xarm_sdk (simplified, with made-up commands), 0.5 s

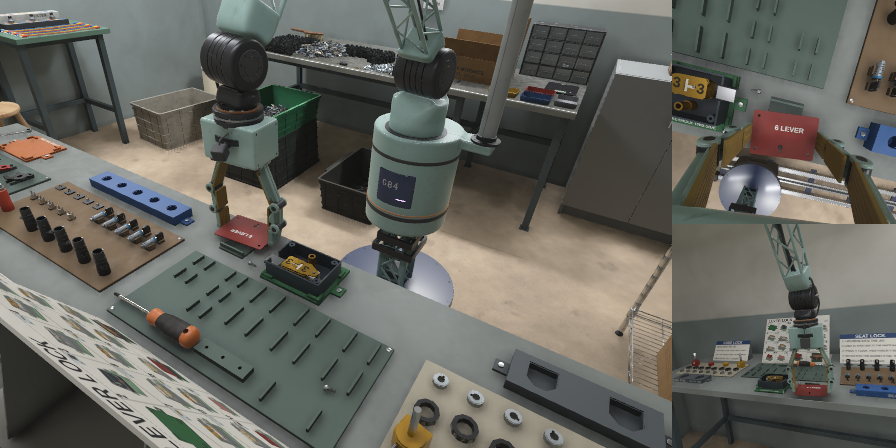R 708 -103 879, 1 0 -100, 10 -100 0, 120. Base. Camera 1243 420 1386, -72 -41 -56, -52 85 5
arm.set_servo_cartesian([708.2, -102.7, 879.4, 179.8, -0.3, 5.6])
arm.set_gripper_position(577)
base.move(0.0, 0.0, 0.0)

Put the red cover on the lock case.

arm.set_servo_cartesian([709.3, -99.0, 899.6, 179.8, -0.3, 5.6])
arm.set_gripper_position(534)
base.move(0.0, 0.1, 0.0)
